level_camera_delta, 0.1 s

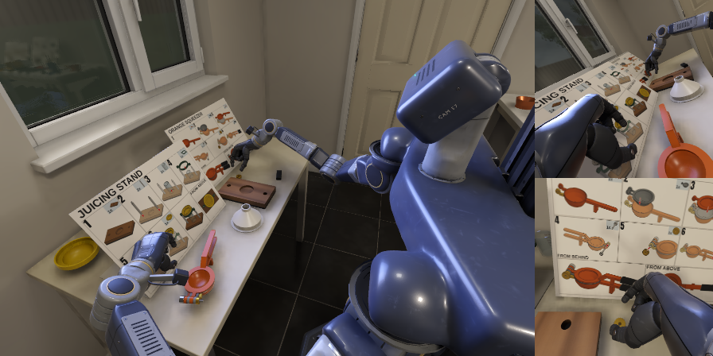R -150 608 983, -33 86 -38, -75 1 66, 25, tips 15 19 125, 15 75 125, 6 43 74, -10 40 66, -21 39 59. L -264 547 457, 6 86 51, 14 50 -86, 19, tips 16 -23 124, 15 -70 126, 6 -44 74, -10 -40 66, -21 -39 60. Base. Camera 671, -2 57 82, 100 3 0

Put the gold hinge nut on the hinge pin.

R499513502500501500499t500500500i499500500m500500500r500500500l500500500 L500500500t500500500i500500500m500500500r500500500l500500500 B500500500
